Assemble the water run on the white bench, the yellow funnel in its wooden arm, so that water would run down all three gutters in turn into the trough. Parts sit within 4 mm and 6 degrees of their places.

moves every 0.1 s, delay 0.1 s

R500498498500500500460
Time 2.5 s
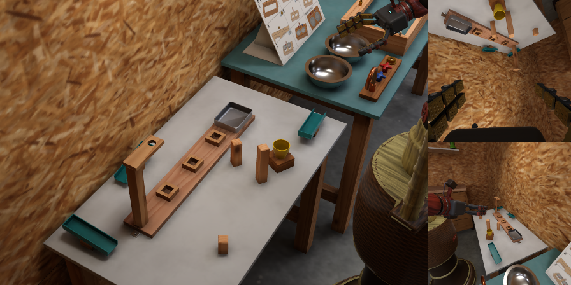C543 R602753633413540473525490404132e653647583

R497500495501498499460
R493504489502495497460
R487508482503491495500
R482511476505488493460
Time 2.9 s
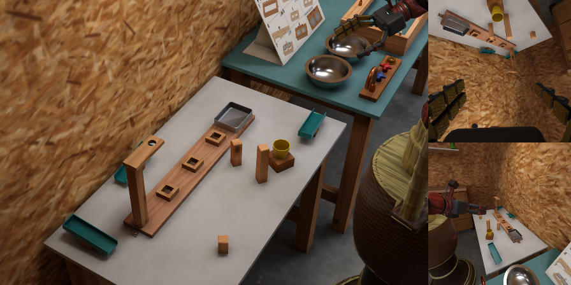C543 R598756628418546466534491407118e651647582

R479513472506486492460
R479513471507485492460
R480513471507484492460
R480513472507484492462
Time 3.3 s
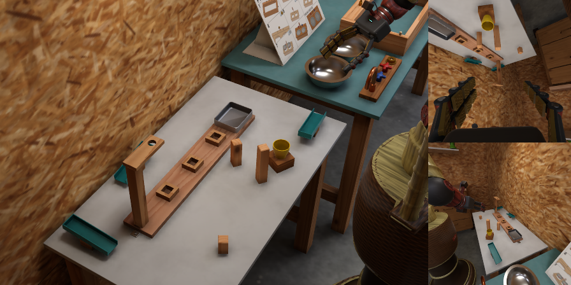C543 R589762618432557455552494415086e643645578

R480513473508485493500
R480513473508485494500
R481513472508485495500
R481513473509484495500
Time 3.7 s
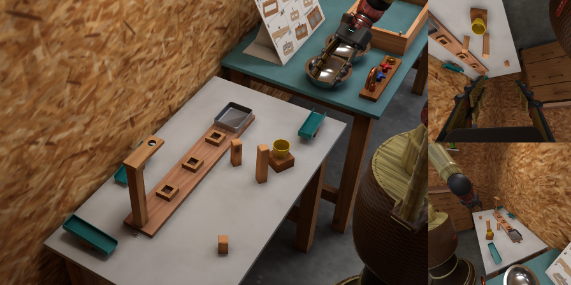C543 R581768606449569448570498429058e635644574

R481513474509484496500
R481513474509485496500
R481513474509485497500
R482512475509484498500
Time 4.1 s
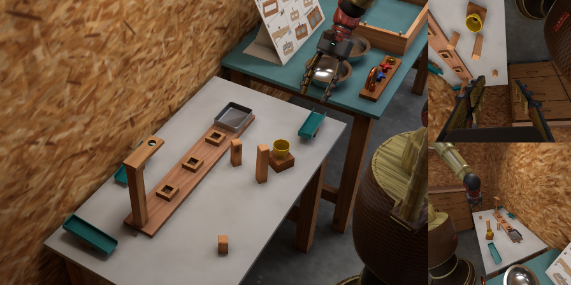C543 R572775595467579448585501447058e628643569

R482513475508484498500
R482513476508485498500
R482513476509484499500
R483513476509484500500
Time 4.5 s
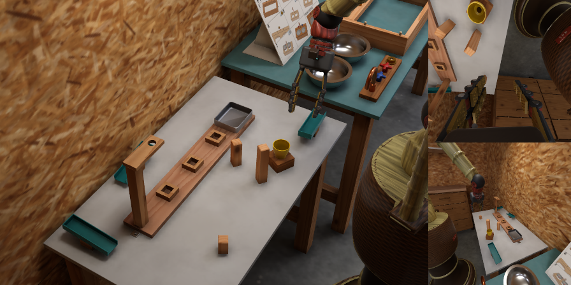C543 R563781585482586452595503470058e621644564

R483513476508484500500
R483513477508484500500
R483514477509484501500
R483514477508484502500
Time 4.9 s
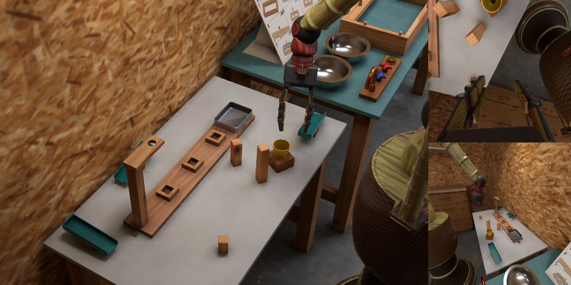C543 R555788575494592461600505496058e614645560

R484513477508484502500
R484513478508484502500
R484514478508484503500
R483514478507484503500
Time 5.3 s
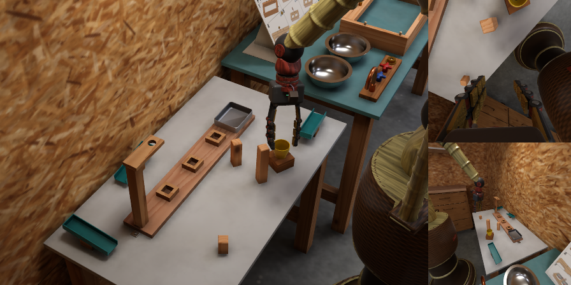C543 R547795565500596472598506521058e606647554

R483513478507484503500
R483513478507484504500
R484514478507484504500
R484514478507483504500
